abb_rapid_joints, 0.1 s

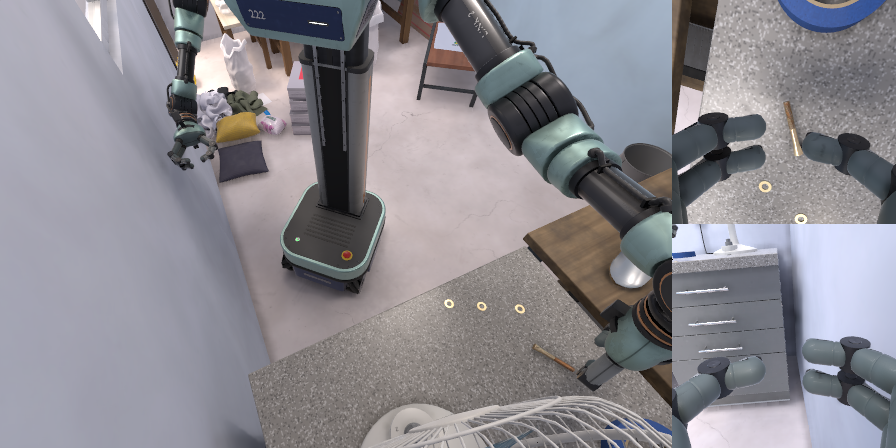R joints -48 39 100 -20 46 129, 302 -264 835, 72 68 -11, 69 -73 -3, 23, tips 0 -21 129, 12 20 130, -12 20 130. L joints 42 46 55 25 -101 121, 518 655 953, 0 16 -99, 85 -52 -8, 23, tips 0 21 129, 12 -19 131, -12 -19 131. Torso joints 723. Camera 728 348 1455, -50 -23 -84, -36 93 -4
T_ROB_R: MoveAbsJ [-47.8,38.8,99.7,-19.6,46.4,129.4], vmax, fine, tool0;
T_ROB_R: g_MoveTo 23.1;
T_ROB_R: Set_thumb [0.0,-20.6,129.3];
T_ROB_R: Set_index [11.5,19.6,130.4];
T_ROB_R: Set_middle [-11.5,19.6,130.4];
T_ROB_L: MoveAbsJ [42.2,46.3,55.0,25.5,-100.7,121.3], vmax, fine, tool0;
T_ROB_L: g_MoveTo 22.8;
T_ROB_L: Set_thumb [0.0,20.5,129.4];
T_ROB_L: Set_index [11.5,-19.4,130.6];
T_ROB_L: Set_middle [-11.5,-19.4,130.6];
Set_torso [723.4];

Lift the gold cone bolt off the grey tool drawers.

T_ROB_R: g_MoveTo 23.5;
T_ROB_R: Set_thumb [0.0,-20.9,129.4];
T_ROB_R: Set_index [11.5,19.9,130.5];
T_ROB_R: Set_middle [-11.5,19.9,130.5];
T_ROB_L: MoveAbsJ [44.4,46.5,49.0,28.9,-97.4,127.6], vmax, fine, tool0;
T_ROB_L: g_MoveTo 22.6;
T_ROB_L: Set_thumb [0.0,21.1,129.0];
T_ROB_L: Set_index [11.5,-19.9,131.0];
T_ROB_L: Set_middle [-11.5,-19.9,131.0];
